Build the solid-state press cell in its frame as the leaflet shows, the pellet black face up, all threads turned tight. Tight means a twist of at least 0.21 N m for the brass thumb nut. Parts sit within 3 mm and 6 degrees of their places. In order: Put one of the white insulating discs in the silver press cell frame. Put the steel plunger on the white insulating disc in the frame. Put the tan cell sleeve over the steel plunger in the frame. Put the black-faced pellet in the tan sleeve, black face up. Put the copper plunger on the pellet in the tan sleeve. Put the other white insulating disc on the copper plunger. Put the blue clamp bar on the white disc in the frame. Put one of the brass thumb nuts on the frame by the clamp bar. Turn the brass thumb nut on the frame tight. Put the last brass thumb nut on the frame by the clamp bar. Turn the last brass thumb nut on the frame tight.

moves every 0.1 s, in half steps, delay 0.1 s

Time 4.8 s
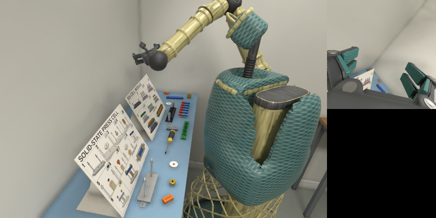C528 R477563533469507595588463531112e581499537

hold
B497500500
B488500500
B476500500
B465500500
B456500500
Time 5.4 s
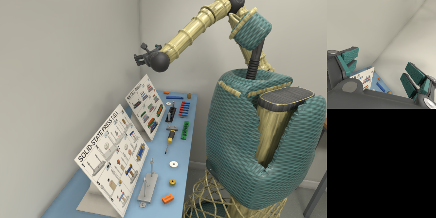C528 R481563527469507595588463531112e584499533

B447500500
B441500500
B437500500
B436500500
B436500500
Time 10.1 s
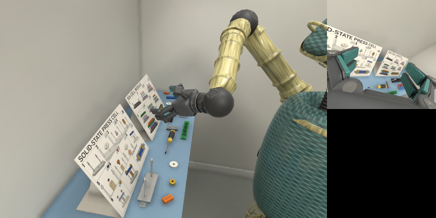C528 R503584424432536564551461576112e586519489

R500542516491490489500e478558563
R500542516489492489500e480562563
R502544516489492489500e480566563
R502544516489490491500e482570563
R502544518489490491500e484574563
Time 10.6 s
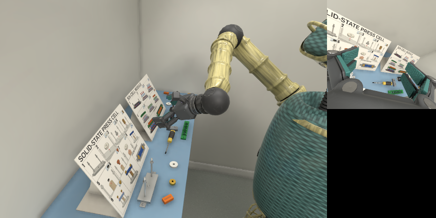C528 R503596429431549554540464584112e580535506

R504546518489492491500e488576560
R504546518489492491500e489578556
R506546517489492491500e493580557
R508546517489492491500e495582553
R508546517489492493500e496588551
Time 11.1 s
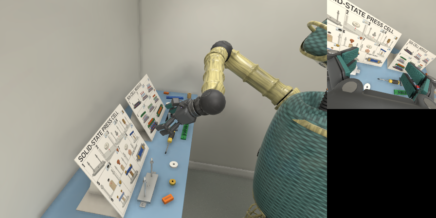C528 R505609433432560542530471591112e577556522

R508546515489492493500e500586548
R508546515489492493500e504584546
R512546515489494493500e508582545
R512544517489494495500e511582541
R512544515489494495500e513584539
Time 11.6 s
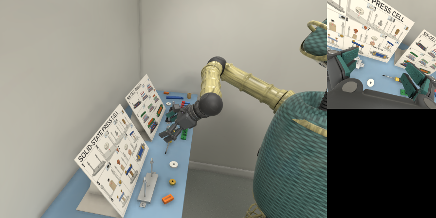C528 R507622438433568530522479595112e577579535

R514542514489494495500e514584532
R514542514491496495500e513580527
R514540514491496495500e517576526
R514540512491496495500e519572524
R516538512492496497500e519570520
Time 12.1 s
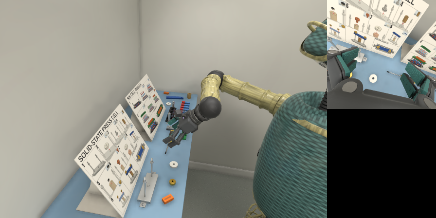C528 R511633442435573520517488598112e581602544

R515536510492496497500e523568521
R515534508494498497500e518564514
R513532510494498497500e522560515
R513530508494498497500e522554513
R513526508494498499500e521550509
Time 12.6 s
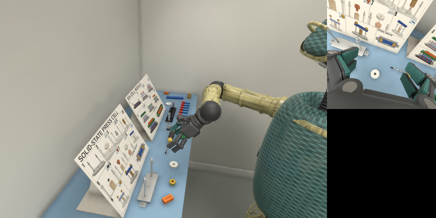C528 R515643444437576513513494599112e587620549

R513526506496498499500e519546508
R511524507496498499500e519538508
R509520505e515536504
R509516505498500498500e512532502
R508514503498500498500e513524506
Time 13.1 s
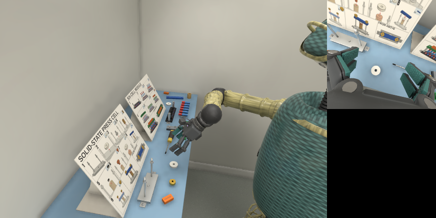C528 R519649446438578509512498599112e593632551

R506512503e511520505
R506510503498500500500e510518503
R504506501e508514503
R502504500
hold
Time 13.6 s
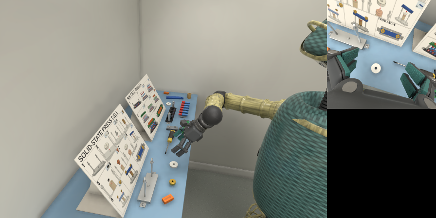C528 R520652447438578507512500599112e595637552

hold
hold
R494518499500498498487
R490538497500498498461
R490554497
R492560497500500500467e512540498
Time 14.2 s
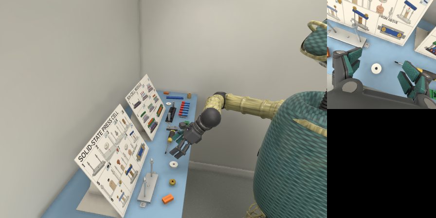C528 R519656447439579507511500599089e596640552

R494560499e516544500
R498558500
R498544500
R500530498
R500516500
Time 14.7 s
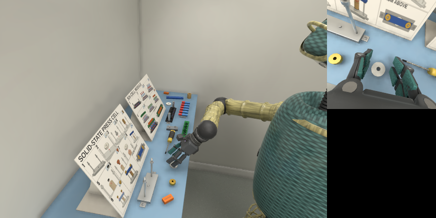C528 R518672446439579507511500599056e599649551

R500508500
hold
hold
hold
hold
R500504500498500500500
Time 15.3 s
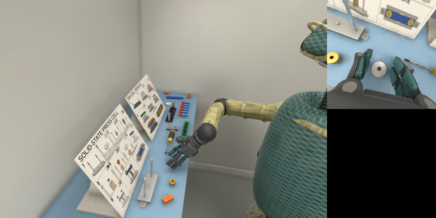C528 R518674446439579507511500599056e600650551

R500510500498500500479
hold
hold
hold
R500496498
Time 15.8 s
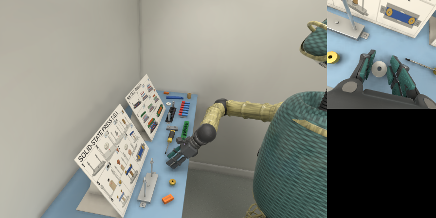C528 R518675446438579506511501599041e601651551

R500478498500500500493
R499456490500500500504
R494444467500502500500e453474476
R486442441502504500500e425478453
R476452410502506500500
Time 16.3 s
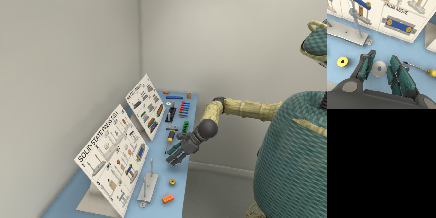C528 R517666442438578506512501599041e596647549

R470468391500508500500
R459492386500508500500e395460405
R452512393500506500500e410456409
R449520418500504500500
R450524444498504502500
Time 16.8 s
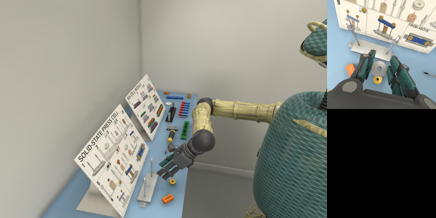C528 R506662414439579512518500598041e568638525

R462520473
R477514491
R488508502
R492504503
hold
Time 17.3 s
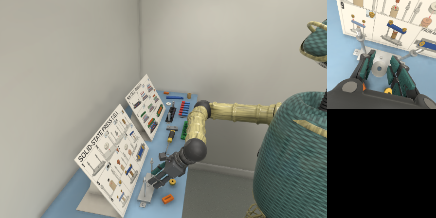C528 R498666408439578512520501598041e563639517

hold
hold
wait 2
R486502502
R472504506
R465508507500498498500
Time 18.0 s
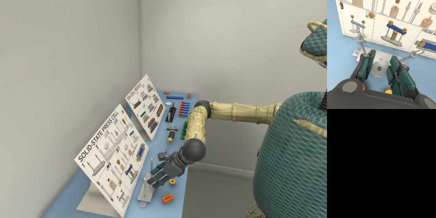C528 R497666409439578512520501598041e563639517

R465510509
R472510506
R480508505
R490508501
R498510500
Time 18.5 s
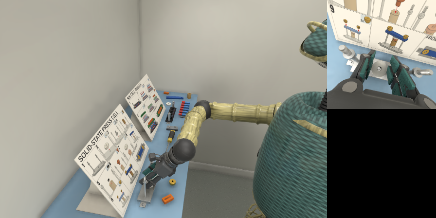C528 R489669411439579511519500598041e562639516

R500510500
R500510500
R500510500
R500508500
hold
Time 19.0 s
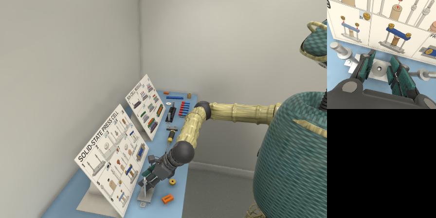C528 R488672411439579511519500598041e563640517

hold
R500500500
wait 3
R500500500500500500510
R500500500500500500509
hold
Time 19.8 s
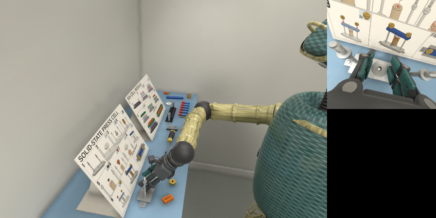C528 R488672411439579511519501598050e563640517

hold
R508498499
R526492495
R543484492
R558478495
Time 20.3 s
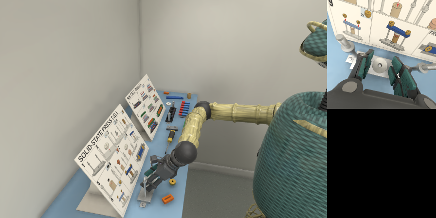C528 R492671410439579511519501598050e563640517

R564474510
R565474536502502500500
R561478567502504500500
R553484598500504500500e567498586
R541486618500504500500e585498600
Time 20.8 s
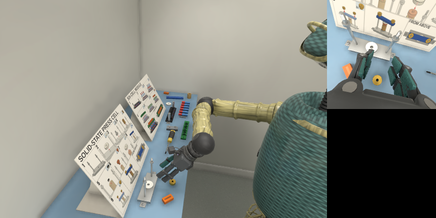C528 R509664420439578513520500598050e569638526

R532488627500504500500e598492602
R527490630502504500503e605488599
R522490628502506500500e608488591
R520490628500506500500e613486582
R518488629500506502500e619484578
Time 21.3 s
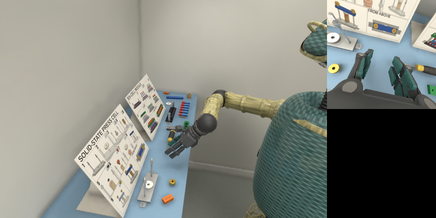C528 R517661454439578515524500597053e596636552

R516486629502506502500e618484568
R516484629502506500500e618484559
R514482627500506500503e617482550
R514480625500506502500e614480542
R512480625502506502500e607476535
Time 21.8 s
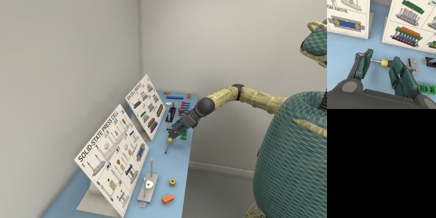C528 R522657490439577518529501596056e629631570

R512478627502506502500e604478527
R510474628500506502500e599482520
R508474626500506502500e591484515
R504476627502506502500e578482510
R502476627502506502503e569484507
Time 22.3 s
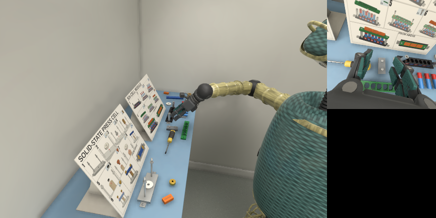C528 R524651525439576522534500594056e657626577

R500476627500508502500
R496478626500508502500
R492478626502506500500
R486482627502506500500e522494501
R482484625500506502500e512498500
